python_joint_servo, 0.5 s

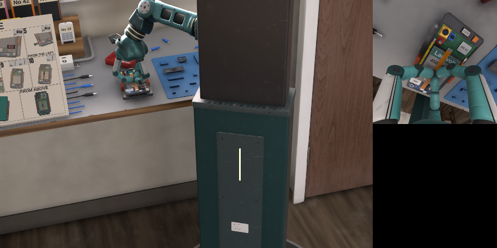R joints -68 12 81 33 -69 123, 183 403 26, 0 0 -100, 49 -87 0, 9, tips 0 -12 136, 11 6 136, -11 7 136. Torso joints 821. Base. Camera -1395 -237 979, 80 24 -55, 26 -96 -5
arm.servo_j([-1.188, 0.208, 1.420, 0.569, -1.205, 2.148])
arm.gripper.move(0.009)
arm.move_thumb(0.000, -0.012, 0.136)
arm.move_index(0.011, 0.006, 0.136)
arm.move_middle(-0.011, 0.007, 0.136)
torso.move(0.821)
base.move(0.000, 0.000, 0.000)

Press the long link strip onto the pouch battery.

arm.servo_j([-1.188, 0.207, 1.427, 0.568, -1.209, 2.151])
arm.gripper.move(0.011)
arm.move_thumb(0.000, -0.013, 0.136)
arm.move_index(0.012, 0.007, 0.136)
arm.move_middle(-0.012, 0.007, 0.136)
